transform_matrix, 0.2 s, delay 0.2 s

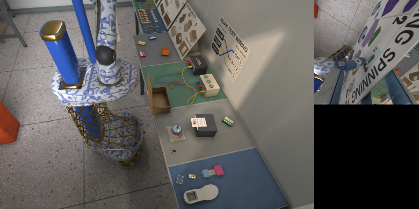R -58 531 1171, -2 0 -100, 98 19 -2, 0, tips 0 -12 145, 5 1 146, -4 1 146. Base. Camera 273 -845 1808, 6 60 -80, 100 -5 4
matrix: -0.185 0.982 -0.018 -0.058 0.983 0.186 0.004 0.531 0.008 -0.017 -1.000 1.171; gripper: 0.000; thumb: 0.000 -0.012 0.145; index: 0.005 0.001 0.146; middle: -0.004 0.001 0.146
base: 0.000 0.000 0.000

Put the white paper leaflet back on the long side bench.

matrix: -0.185 0.983 -0.014 0.048 0.983 0.185 0.003 0.550 0.005 -0.013 -1.000 1.172; gripper: 0.036; thumb: 0.000 0.012 0.128; index: -0.029 -0.016 0.114; middle: 0.029 -0.017 0.113
